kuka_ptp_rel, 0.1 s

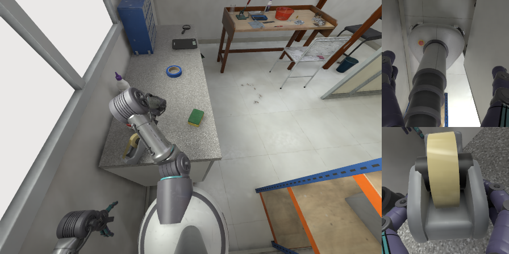R joints 146 31 -74 110 52 -101 -62, 177 -349 71, 46 77 -45, 72 -62 -31, 51, tips 0 -30 96, 8 32 97, -8 32 96. L joints 108 2 77 97 107 76 1, 272 -48 5, 0 0 -100, 0 -100 0, 83, tips 0 50 96, 8 -49 97, -8 -49 97. Torso joints 241. Camera -24 -69 595, -4 -52 -85, -100 8 0

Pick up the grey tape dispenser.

R: PTP_REL {A1 0.19, A2 -0.91, A3 -0.63, A4 0.11, A5 0.18, A6 0.13, A7 6.13}
R: GRIP(36.4)
L: PTP_REL {A1 -0.07, A2 0.01, A3 -0.05, A4 -0.03, A5 -0.05, A6 -0.04, A7 -0.04}
